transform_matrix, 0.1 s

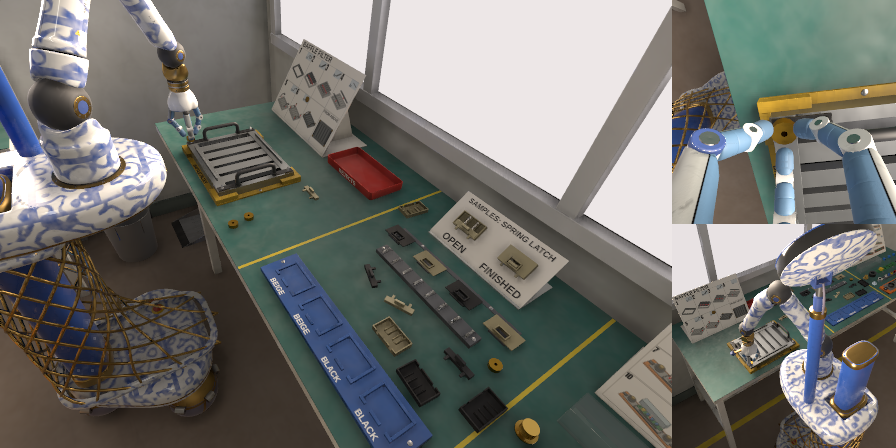R 347 232 64, 1 1 -100, 81 -58 1, 24, tips 0 -20 146, 18 9 146, -17 10 146. Base. Camera 147 -963 677, 42 63 -66, 85 -52 6
matrix: 0.580 0.815 0.012 0.347 0.815 -0.580 0.007 0.232 0.012 0.006 -1.000 0.064; gripper: 0.024; thumb: 0.000 -0.020 0.146; index: 0.018 0.009 0.146; middle: -0.017 0.010 0.146
base: 0.000 0.000 0.000

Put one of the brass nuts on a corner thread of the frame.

matrix: 0.149 0.989 0.009 0.347 0.989 -0.149 0.005 0.232 0.006 0.009 -1.000 0.069; index: 0.019 0.009 0.146
